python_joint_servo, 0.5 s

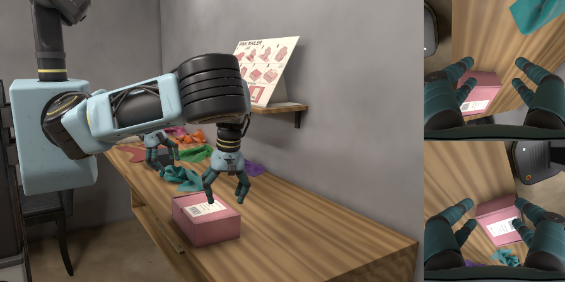R joints 120 54 -125 119 104 -66 -100, 417 -177 184, 1 14 -99, -92 39 4, 59, tips 18 -38 131, 19 37 131, -19 37 131, -19 -37 131. L joints 60 79 -69 137 64 -72 -103, 415 242 160, 37 -9 -92, 89 31 33, 59, tips 19 38 131, 19 -37 131, -19 -37 131, -19 37 131. Torso joints 721. Base. Camera 1 -881 528, 46 86 -24, 88 -47 0
right.servo_j([2.092, 0.940, -2.176, 2.081, 1.824, -1.152, -1.741])
right.gripper.move(0.059)
right.move_thumb(0.018, -0.038, 0.131)
right.move_index(0.019, 0.037, 0.131)
right.move_middle(-0.019, 0.037, 0.131)
right.move_ring(-0.019, -0.037, 0.131)
left.servo_j([1.047, 1.383, -1.203, 2.394, 1.116, -1.260, -1.800])
left.gripper.move(0.059)
left.move_thumb(0.019, 0.038, 0.131)
left.move_index(0.019, -0.037, 0.131)
left.move_middle(-0.019, -0.037, 0.131)
left.move_ring(-0.019, 0.037, 0.131)
torso.move(0.721)
base.move(0.000, 0.000, 0.000)

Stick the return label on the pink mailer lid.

right.servo_j([2.109, 0.983, -2.179, 2.093, 1.826, -1.182, -1.765])
right.gripper.move(0.060)
right.move_index(0.019, 0.038, 0.131)
right.move_middle(-0.019, 0.038, 0.131)
right.move_ring(-0.019, -0.038, 0.131)
left.servo_j([1.057, 1.404, -1.189, 2.393, 1.146, -1.262, -1.822])
left.gripper.move(0.060)
left.move_index(0.019, -0.038, 0.131)
left.move_middle(-0.019, -0.038, 0.131)
left.move_ring(-0.019, 0.038, 0.131)
